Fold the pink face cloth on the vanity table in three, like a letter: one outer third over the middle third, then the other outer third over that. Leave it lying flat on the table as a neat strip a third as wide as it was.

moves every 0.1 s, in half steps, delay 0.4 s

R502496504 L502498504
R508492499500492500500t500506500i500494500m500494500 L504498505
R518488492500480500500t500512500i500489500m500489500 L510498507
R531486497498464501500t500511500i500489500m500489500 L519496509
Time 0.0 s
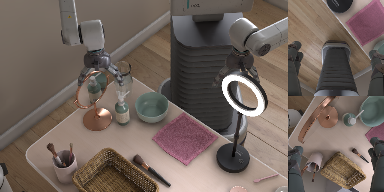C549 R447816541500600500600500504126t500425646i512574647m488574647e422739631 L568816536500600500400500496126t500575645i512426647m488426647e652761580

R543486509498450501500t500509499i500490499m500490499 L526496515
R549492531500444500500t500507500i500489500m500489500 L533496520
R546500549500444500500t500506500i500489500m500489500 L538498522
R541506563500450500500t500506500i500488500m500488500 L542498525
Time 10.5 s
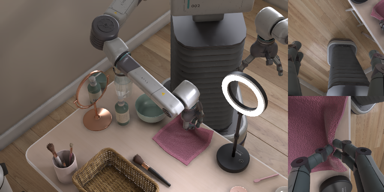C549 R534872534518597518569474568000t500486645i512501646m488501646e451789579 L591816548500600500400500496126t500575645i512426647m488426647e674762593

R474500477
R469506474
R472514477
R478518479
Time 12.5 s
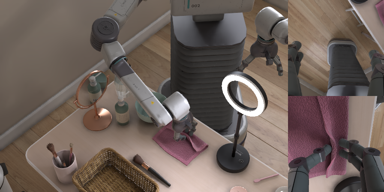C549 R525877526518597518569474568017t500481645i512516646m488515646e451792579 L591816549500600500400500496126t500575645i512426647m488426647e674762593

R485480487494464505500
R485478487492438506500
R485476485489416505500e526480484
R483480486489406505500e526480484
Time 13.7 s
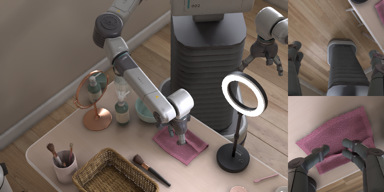C549 R515870517496600509455490589023t500479645i512519646m488520647e455785577 L591816549500600500400500496126t500575645i512426647m488426647e674762593

R486500493499400492500
R486504493499402494500
R488506492499404494500
R489508494502412495500
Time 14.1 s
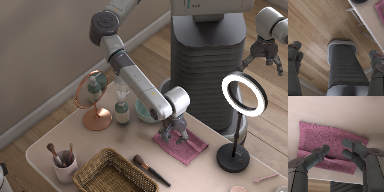C549 R511870514497600501404497527023t500479645i512519646m488520647e450784579 L591816549500600500400500496126t500575645i512426647m488426647e674762593

R489510496503422497500
R495512498501442497500
R497512499501460497500
R500506500500478500500
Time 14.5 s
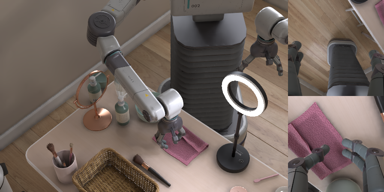C549 R508871512501600500407501464023t500479645i512519646m488520647e448786580 L591816549500600500400500496126t500575645i512426647m488426647e674762593

R501500502500492500500
hold
hold
R498518505
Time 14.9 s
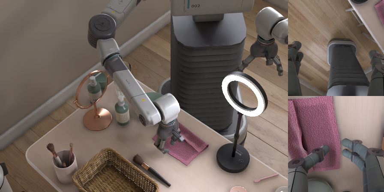C549 R507875511503600503427504431023t500479645i512519646m488520647e449789580 L591816549500600500400500496126t500575645i512426647m488426647e674762593

R495536509e509514496
R497536508
R499518503
R501508502
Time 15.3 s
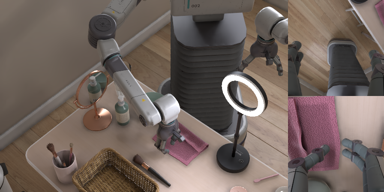C549 R507875511503600503428504430023t500479645i512519646m488520647e449789580 L591816549500600500400500496126t500575645i512426647m488426647e674762593

Rt500501500
hold
hold
R502506504t500504500i500496500m500495500
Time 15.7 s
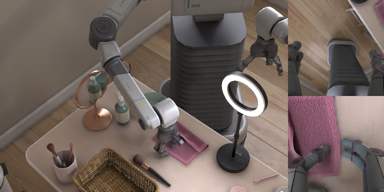C549 R507881512503600503428504431023t500479645i512519646m488519647e449791580 L591816549500600500400500496126t500575645i512426647m488426647e674762593

hold
R502506505t500504500i500496500m500495500
Rt500504500i500496500m500495500
R501506506t500504500i500496500m500495500
R501506506t500504500i500496500m500495500
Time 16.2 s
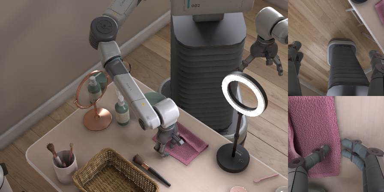C549 R507881512503600503428504431020t500480645i512518646m488517647e450791580 L591816549500600500400500496126t500575645i512426647m488426647e674762593

Rt500504500i500496500m500495500
R500506504t500499500i500496500m500495500
R500504504i500495500m500495500
R500504504t500498501i500495500m500495500
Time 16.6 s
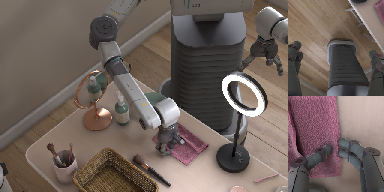C549 R507881512503600503428504430011t500484645i512513646m488512646e450791580 L591816549500600500400500496126t500575645i512426647m488426647e674762593

R501504506t500498501i500495500m500495500
R503504507i500495500m500495500
R502502505i500495500m500495500
R501498506499498503500i500495500
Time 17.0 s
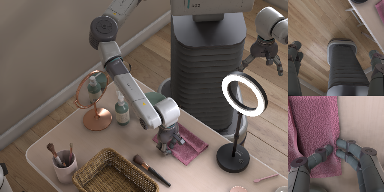C549 R508881512503600503428504431005t500485644i512508646m488506647e450791580 L591816549500600500400500496126t500575645i512426647m488426647e674762593

R502486505493498508500t500503499i500497498m500497498
R503472507486500513500t500508498i500495497m500494497
R509462509481500517500t500512496i500493496m500492496
R514462516482500519500
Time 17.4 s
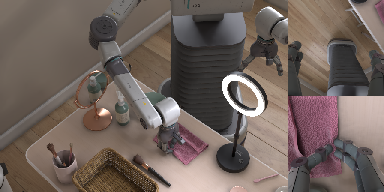C549 R508881513503600502428504430001t500485645i512504647m488502647e450791580 L591816549500600500400500496126t500575645i512426647m488426647e674762593

R521466521482500519500
R525474526482500519500
R529482531489500514500
R533488534
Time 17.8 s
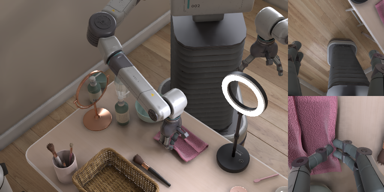C549 R509876514492599492429489430000t500486645i512502646m488501647e449786580 L591816549500600500400500496126t500575645i512426647m488426647e674762593

R530498533
R531504530
R525510526
R518510520
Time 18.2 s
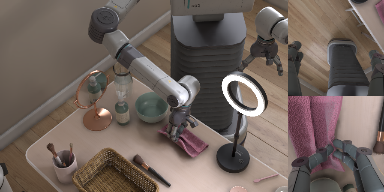C549 R514871519481597482431474432000t500487645i512503646m488501647e451781579 L591816549500600500400500496126t500575645i512426647m488426647e674762593

R509506511
hold
hold
hold
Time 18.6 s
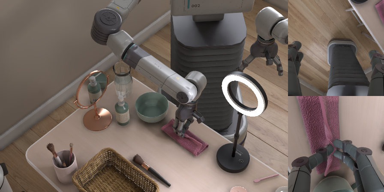C549 R520873525481597482431474432000t500487645i512503646m488501647e454781577 L591816549500600500400500496126t500575645i512426647m488426647e674762593

R507500510
R514504518
R516506517
R512506512
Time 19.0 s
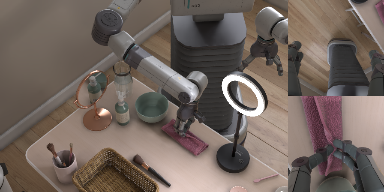C549 R521873526481597482431474432000t500487645i512503646m488501647e454781577 L591816549500600500400500496126t500575645i512426647m488426647e674762593

R506504508e509498496
hold
hold
hold
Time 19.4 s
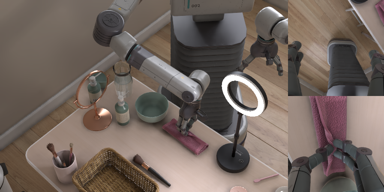C549 R524875528481597482431474432000t500487645i512503646m488501647e456782576 L591816549500600500400500496126t500575645i512426647m488426647e674762593

hold
Rt500506498i500497498m500497498
R502498504t500492500i500514501m500514501
Rt500478501i500530501m500525501
R502496505t500475501i500526501m500530500
R502496505t500482500i500523499m500525499
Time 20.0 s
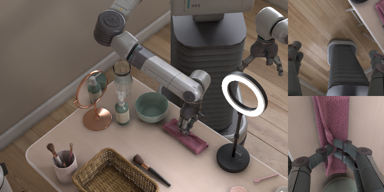C549 R524875529481597482431474432000t500487645i512503646m488501647e456781576 L591816549500600500400500496126t500575645i512426647m488426647e674762593

R505496506i500513499m500516499
R512492512501500497500
R517486519503500497500
R515476519505500496500m500501500
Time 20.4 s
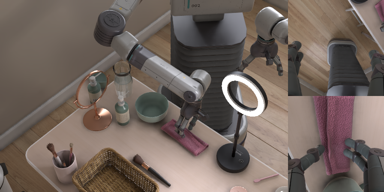C549 R525875529481597482431474432044t500466646i512528647m488527647e457781576 L591816549500600500400500496126t500575645i512426647m488426647e674762593

R513462514506500493500
R505438506509500490500
R496422500512500488500
R487414490514500487500
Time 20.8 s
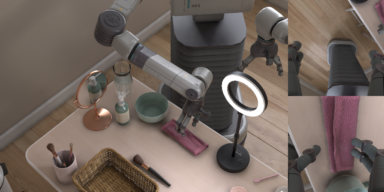C549 R527874532483597484431476432060t500461645i512538647m488538647e457781576 L591816549500600500400500496126t500575645i512426647m488426647e674762593

R480416485514500487500
R478426481510500489500
R480436480509500491500
R485450485508500494500
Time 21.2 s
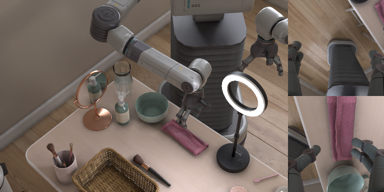C549 R528860533490599491429487431060t500461645i512538647m488538647e453778578 L591816549500600500400500496126t500575645i512426647m488426647e674762593

R489464490505500496500
R494480496
hold
hold
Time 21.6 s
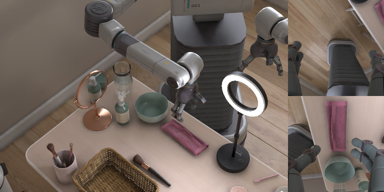C549 R524845528498600499429498430060t500461645i512538647m488538647e447775581 L591816549500600500400500496126t500575645i512426647m488426647e674762593

hold
hold
hold
hold
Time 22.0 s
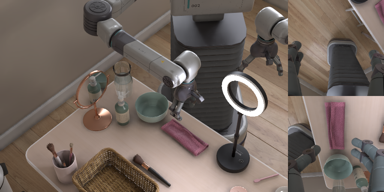C549 R523842527500600500429500430060t500461645i512538647m488538647e446774582 L591816549500600500400500496126t500575645i512426647m488426647e674762593

hold
hold
hold
hold
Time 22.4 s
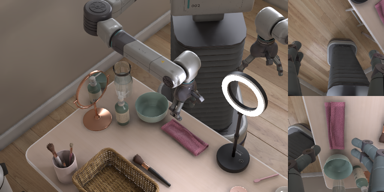C549 R523842527500600500429500430060t500461645i512538647m488538647e446774582 L591816549500600500400500496126t500575645i512426647m488426647e674762593

hold
hold
hold
hold
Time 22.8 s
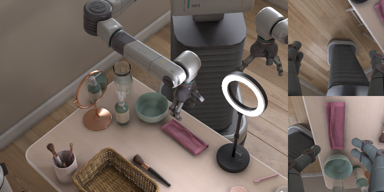C549 R523842527500600500429500430060t500461645i512538647m488538647e446774582 L591816549500600500400500496126t500575645i512426647m488426647e674762593

done
